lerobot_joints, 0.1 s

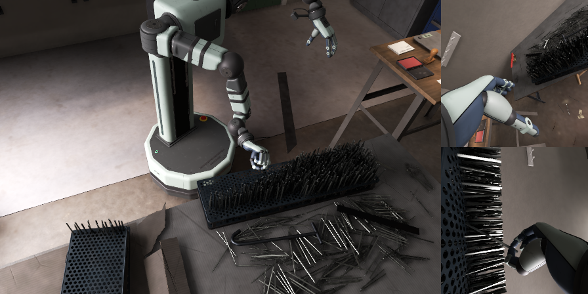R joints 89 -21 3 82 79 50 36, 606 -204 140, 61 -59 -53, 77 26 59, 0, tips 14 32 90, 16 44 92, 6 37 57, -8 35 50. L joints 152 41 48 113 60 -8 -23, 504 222 409, 0 0 -100, -100 0 0, 81, tips 13 10 103, 18 -89 104, 3 -89 105, -11 -90 102. Torso joints 621. Base. Camera 986 -886 1161, -42 49 -76, 73 68 4
{"right_j1.pos": 89.1, "right_j2.pos": -21.1, "right_j3.pos": 3.3, "right_j4.pos": 81.6, "right_j5.pos": 78.6, "right_j6.pos": 49.7, "right_j7.pos": 35.8, "right_grip.pos": 0, "right_thumb_x.pos": 14.3, "right_thumb_y.pos": 31.5, "right_thumb_z.pos": 90.5, "right_index_x.pos": 15.8, "right_index_y.pos": 44.3, "right_index_z.pos": 91.6, "right_middle_x.pos": 5.7, "right_middle_y.pos": 37.0, "right_middle_z.pos": 56.8, "right_ring_x.pos": -8.4, "right_ring_y.pos": 34.7, "right_ring_z.pos": 50.5, "left_j1.pos": 152.2, "left_j2.pos": 40.8, "left_j3.pos": 47.7, "left_j4.pos": 113.0, "left_j5.pos": 59.9, "left_j6.pos": -8.0, "left_j7.pos": -22.7, "left_grip.pos": 100, "left_thumb_x.pos": 12.6, "left_thumb_y.pos": 10.3, "left_thumb_z.pos": 103.3, "left_index_x.pos": 17.7, "left_index_y.pos": -89.0, "left_index_z.pos": 104.3, "left_middle_x.pos": 3.4, "left_middle_y.pos": -89.5, "left_middle_z.pos": 105.3, "left_ring_x.pos": -10.6, "left_ring_y.pos": -90.1, "left_ring_z.pos": 102.1, "t1.pos": 620.7, "forward.pos": 0.0, "left.pos": 0.0, "turn_left.pos": 0.0}

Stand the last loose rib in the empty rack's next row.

{"right_j1.pos": 90.4, "right_j2.pos": -21.1, "right_j3.pos": 5.4, "right_j4.pos": 81.1, "right_j5.pos": 77.4, "right_j6.pos": 48.3, "right_j7.pos": 28.6, "right_grip.pos": 0, "right_thumb_x.pos": 14.6, "right_thumb_y.pos": 34.1, "right_thumb_z.pos": 89.6, "right_index_x.pos": 16.3, "right_index_y.pos": 41.6, "right_index_z.pos": 90.3, "right_middle_x.pos": 5.6, "right_middle_y.pos": 37.0, "right_middle_z.pos": 57.2, "right_ring_x.pos": -8.4, "right_ring_y.pos": 34.2, "right_ring_z.pos": 50.7, "left_j1.pos": 152.2, "left_j2.pos": 40.8, "left_j3.pos": 47.7, "left_j4.pos": 113.1, "left_j5.pos": 59.9, "left_j6.pos": -7.9, "left_j7.pos": -22.7, "left_grip.pos": 100, "left_thumb_x.pos": 12.6, "left_thumb_y.pos": 10.3, "left_thumb_z.pos": 103.3, "left_index_x.pos": 17.7, "left_index_y.pos": -89.0, "left_index_z.pos": 104.3, "left_middle_x.pos": 3.4, "left_middle_y.pos": -89.5, "left_middle_z.pos": 105.3, "left_ring_x.pos": -10.6, "left_ring_y.pos": -90.1, "left_ring_z.pos": 102.1, "t1.pos": 620.9, "forward.pos": -0.1, "left.pos": 0.0, "turn_left.pos": 0.0}
